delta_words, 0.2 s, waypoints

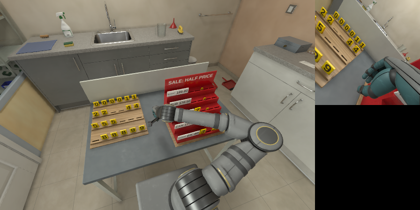R -8 560 446, -3 99 11, -31 -12 94, 17, tips 12 24 105, 17 54 105, 3 54 106. Base. Head -17 46. Camera 703, 0 72 70, 100 0 0

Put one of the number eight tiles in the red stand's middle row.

R left 65 down 21 near 11 tipaway 1 cw 1 open 1t500499500i500501500m500500500 E500500
